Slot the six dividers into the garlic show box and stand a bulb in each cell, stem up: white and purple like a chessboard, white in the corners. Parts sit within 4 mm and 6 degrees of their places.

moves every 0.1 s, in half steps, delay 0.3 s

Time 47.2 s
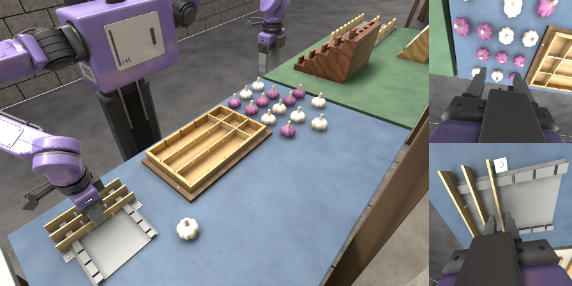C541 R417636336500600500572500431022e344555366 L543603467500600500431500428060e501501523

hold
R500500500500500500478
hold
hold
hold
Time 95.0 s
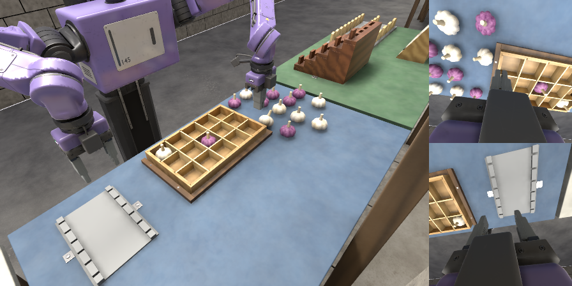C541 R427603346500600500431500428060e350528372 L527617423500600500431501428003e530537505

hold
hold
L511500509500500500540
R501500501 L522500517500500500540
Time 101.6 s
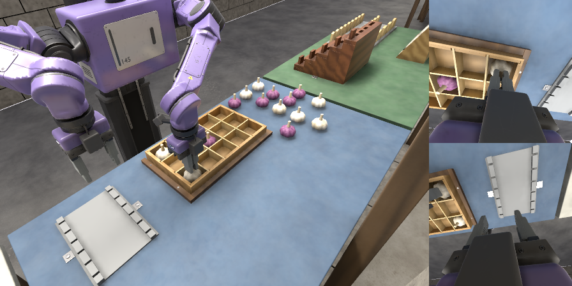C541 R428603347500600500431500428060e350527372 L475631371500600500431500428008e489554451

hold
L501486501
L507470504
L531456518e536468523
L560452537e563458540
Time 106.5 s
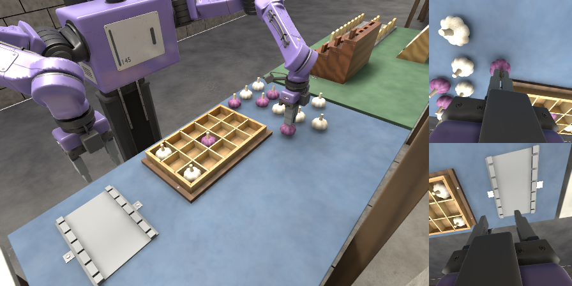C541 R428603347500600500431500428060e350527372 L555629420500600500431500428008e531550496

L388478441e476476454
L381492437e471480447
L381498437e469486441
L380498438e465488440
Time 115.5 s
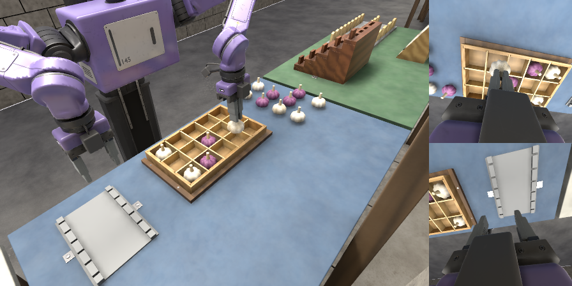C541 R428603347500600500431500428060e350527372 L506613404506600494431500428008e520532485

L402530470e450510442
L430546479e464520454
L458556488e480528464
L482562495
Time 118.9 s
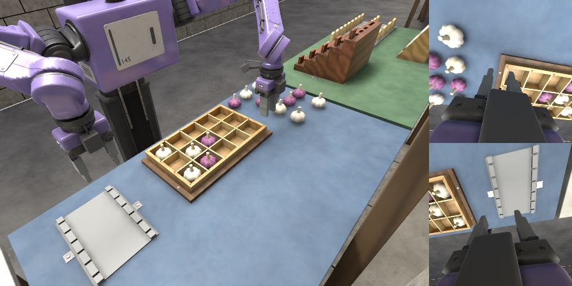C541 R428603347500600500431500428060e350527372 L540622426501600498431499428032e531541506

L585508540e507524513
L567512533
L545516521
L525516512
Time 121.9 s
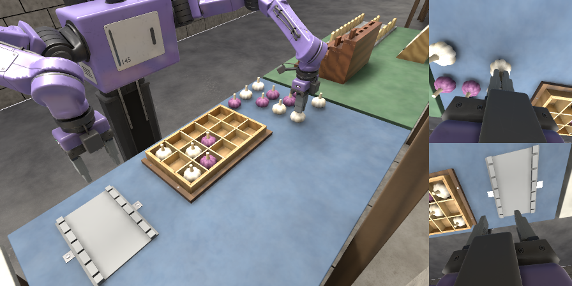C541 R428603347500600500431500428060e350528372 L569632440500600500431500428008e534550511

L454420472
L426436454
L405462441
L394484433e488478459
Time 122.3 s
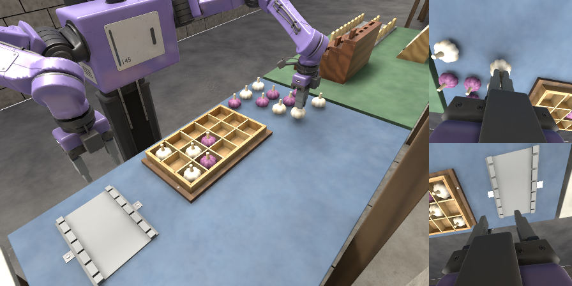C541 R428603347500600500431500428060e350527372 L568626439500600500431500428008e533547512

L390496431
L390498431
L391498433
L390498431e477486436
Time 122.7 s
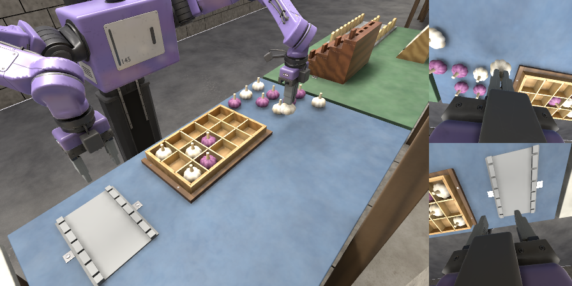C541 R428603347500600500431500428060e350527372 L554617430501600500431500428008e532541508

L390500431e475492433
L390500431e470492431
L393500431e465492428
L391500432e461494427
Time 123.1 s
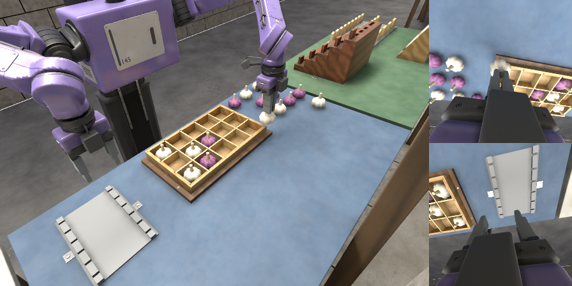C541 R428603347500600500431500428060e350527372 L534617418501600500431501428008e528537498

L397504435e459500428
L405512441
L425522453
L446536466
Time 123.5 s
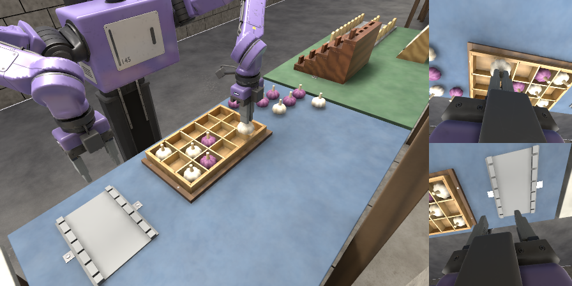C541 R428603347500600500431500428060e350527372 L515617406500600500431501428008e522536485

L468548481
L486556491
L496552498e503532489
L500540500e504524496
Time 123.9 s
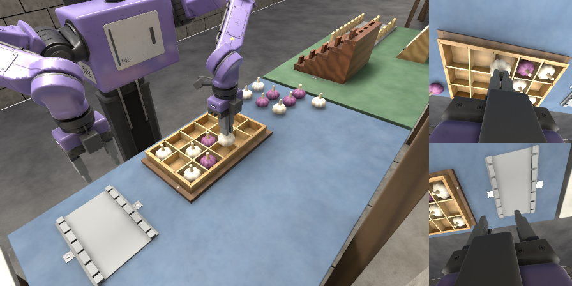C541 R428603346500600500431500428060e350527372 L500620397500600501431501428008e515537474

L500524500
L500512500
L500504500500500500524
L500502500
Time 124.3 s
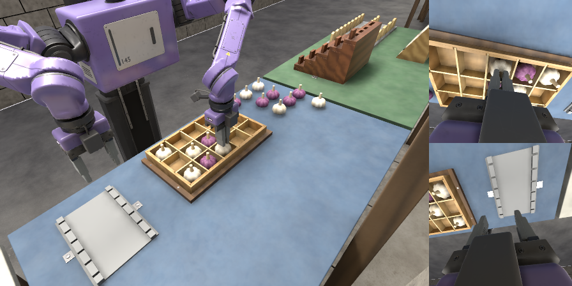C541 R428603347500600500431500428060e350527372 L498630395500600500431500428008e515542471

hold
hold
hold
hold
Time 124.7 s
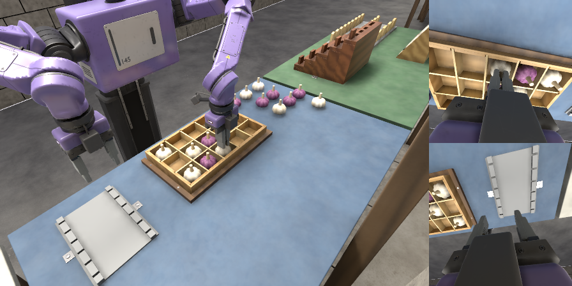C541 R428603347500600500431500428060e350527372 L498631395500600500431500428008e515543471

hold
hold
L501484501
L506470506
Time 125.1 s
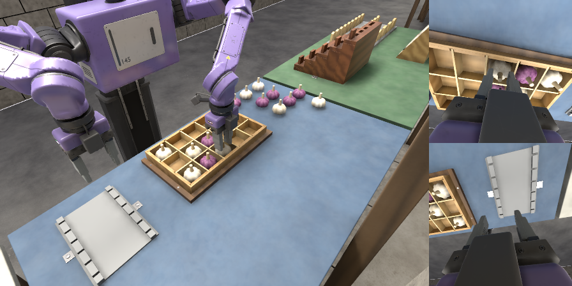C541 R428603347500600500431500428060e350527372 L498631395500600500431500428032e515543471

L523454525
L546452551e534470559
L569464572e548474582
L582480585e550484590
L588492593e547490593
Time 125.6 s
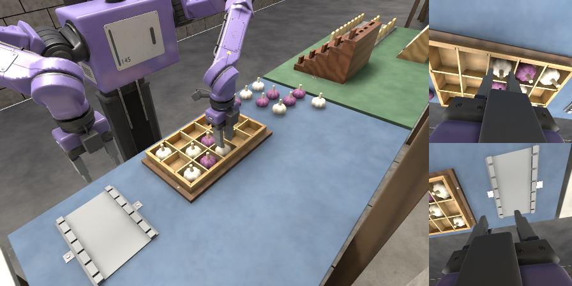C541 R428603346500600500431500428060e350527372 L500627396500600500431500428032e515540473

L588498593e543498597
L588500593e537502597
L588502593e532506597
L590500594e526508597
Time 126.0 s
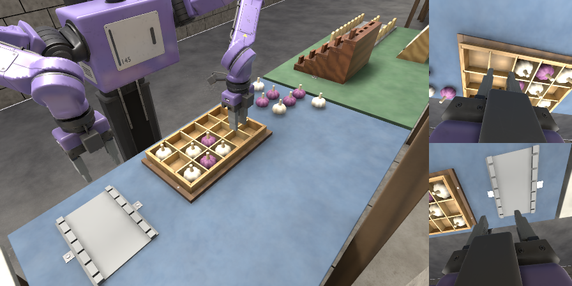C541 R428603347500600500431500428060e350527372 L513622410500600499431500428032e524537488

L590500594e521512594
L588500593e515516594
L587502591e509518588
L583502587e505520581
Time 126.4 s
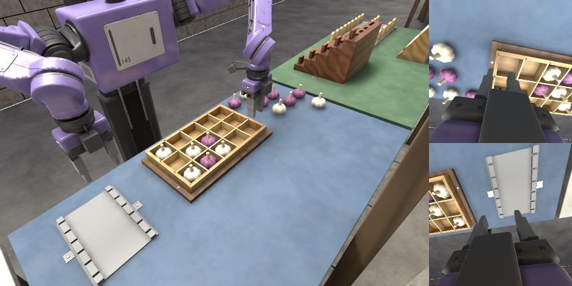C541 R428603347500600500431500428060e350527372 L528622426500600499431500428032e530537505

L577506581
L565510568
L551514553
L533516535
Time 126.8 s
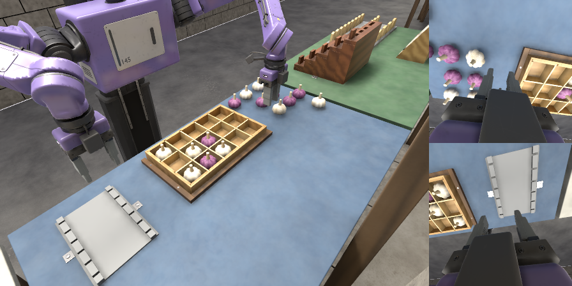C541 R428603347500600500431500428060e350527372 L544622442500600500431500428032e532541521

L518514519
L507510507
L503504503
hold
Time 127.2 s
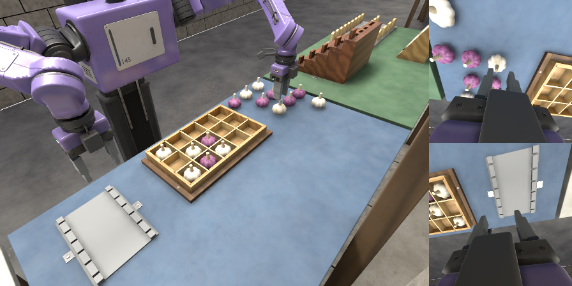C541 R428603347500600500431500428060e350527372 L554624453500600500431500428032e532543530

hold
hold
L497508500
L499518501
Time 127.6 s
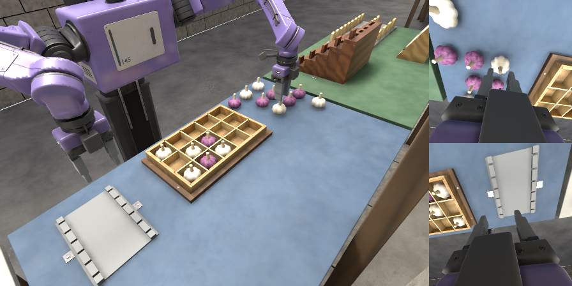C541 R428603347500600500431500428060e350527372 L555626454500600500431500428032e532544530

L499528501
L500532500
L500528500
L500520500e503512500
L500510500
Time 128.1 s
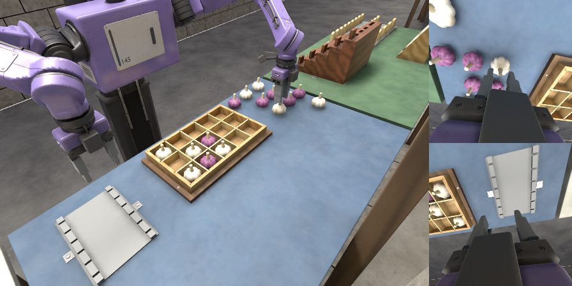C541 R428603347500600500431500428060e350527372 L555629454500600500431500428032e532545530

hold
hold
hold
L500500500500500500475
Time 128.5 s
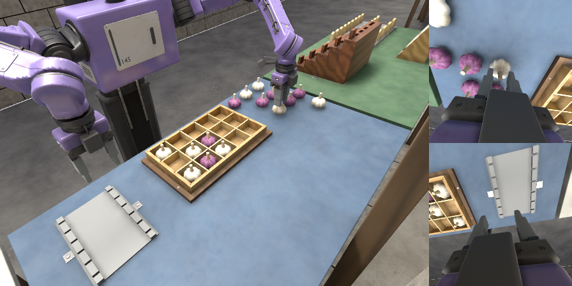C541 R428603347500600500431500428060e350527372 L555632454500600500431500428032e533547529

hold
hold
hold
hold
L499500501500500500497
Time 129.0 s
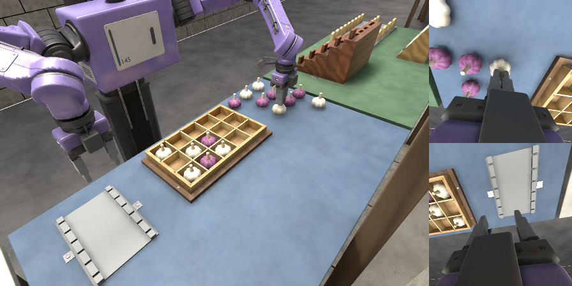C541 R428603347500600500431500428060e350527372 L555632454500600500431500428008e533547529

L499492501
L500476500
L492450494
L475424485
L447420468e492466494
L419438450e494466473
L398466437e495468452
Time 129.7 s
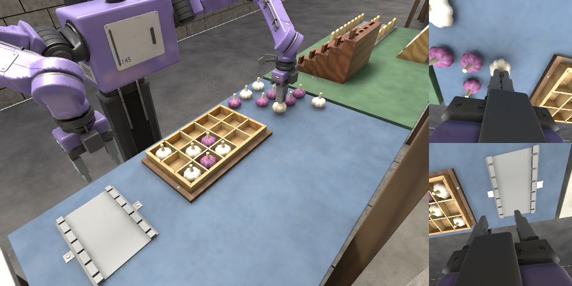C541 R428603347500600500431500428060e350527372 L554629454500600500431500428008e532545530

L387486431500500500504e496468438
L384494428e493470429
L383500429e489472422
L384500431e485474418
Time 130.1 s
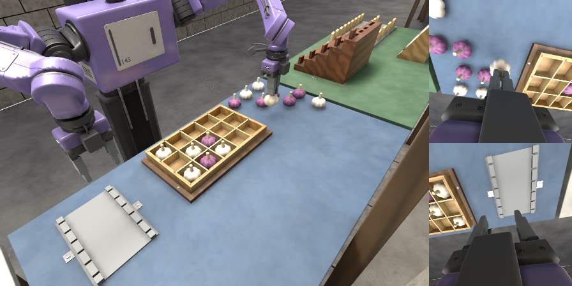C541 R428603347500600500431500428060e350527372 L542617446501600500431500428009e531539526

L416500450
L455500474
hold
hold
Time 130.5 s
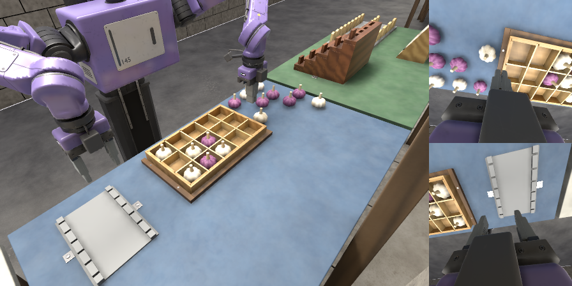C541 R428603347500600500431500428060e350527372 L522617434501600500431501427003e529534512

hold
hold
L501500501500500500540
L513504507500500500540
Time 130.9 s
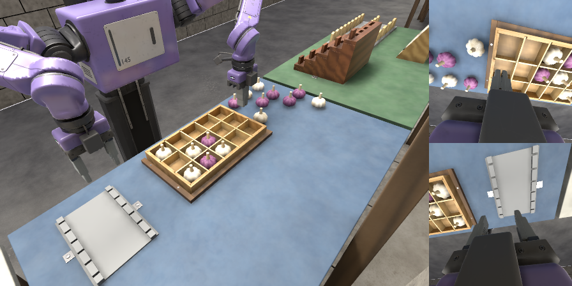C541 R428603347500600500431500428060e350527372 L516617431501600500431500427003e528532508

L531508518500500500540
L557516534500500500521
L577522546e516528551
L580524548
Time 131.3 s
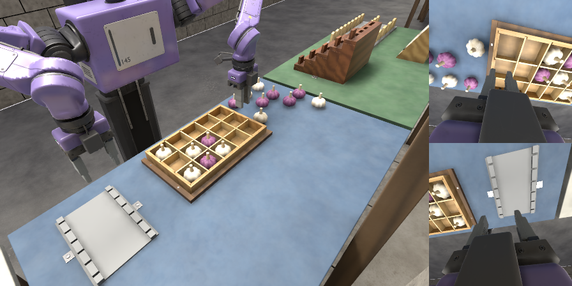C541 R428603346500600500431500428060e350527372 L517617431500600500431500427039e528533509

L568522543
L549514531
L532508519
hold
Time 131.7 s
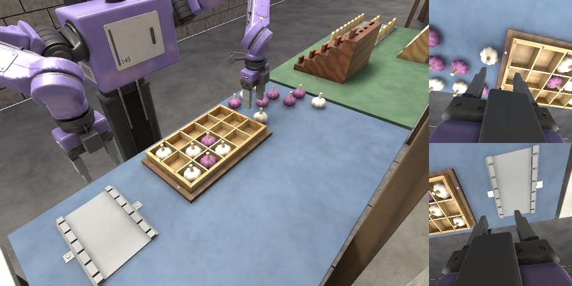C541 R428603347500600500431500428060e350527372 L528620438500600500431500428060e531537517

L507502504
hold
hold
hold
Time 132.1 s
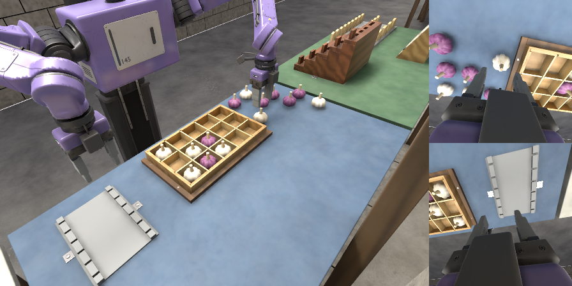C541 R428603347500600500431500428060e350527372 L535623442500600500431500427060e531539521

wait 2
L499500501497500497462
L494500503493498493500
L490498507486496483500
L486498508479494475500e496504542
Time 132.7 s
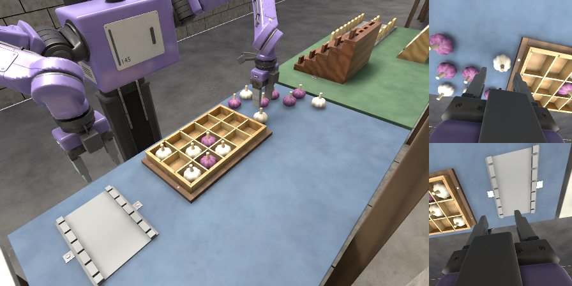C541 R428603347500600500431500428060e350527372 L535623442501600500431500427060e531539521

L483498511474494470500
L480498511472494468500
L480498511472494468500
L480498511474494467500
